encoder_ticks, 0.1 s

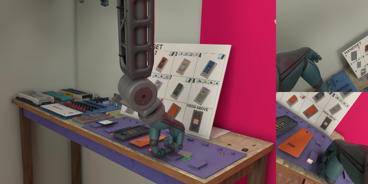R joints -41 83 -38 95 -74 -30 161, 199 -539 -4, 4 0 -100, 100 -9 4, 0, tips 17 36 106, 19 54 108, 7 44 67, -10 40 59. L joints 102 20 -88 133 68 -101 111, 340 -21 445, 0 0 -100, -100 0 0, 96, tips 15 12 123, 21 -106 124, 4 -106 125, -13 -107 122. Torso joints 561. Base. Camera -343 -997 296, 68 71 -18, 73 -69 2
1577,2996,1615,3126,1211,1702,3879,0,17,36,106,19,54,108,7,44,67,-10,40,59,3205,2270,1043,3567,2818,897,3316,96,15,12,123,21,-106,124,4,-106,125,-13,-107,122,561,0,0,2048

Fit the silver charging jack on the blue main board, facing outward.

1574,3003,1614,3132,1216,1697,3880,0,18,41,104,19,50,105,7,44,65,-10,41,57,3205,2270,1043,3567,2818,897,3316,96,15,12,123,21,-106,124,4,-106,125,-13,-107,122,561,0,0,2048
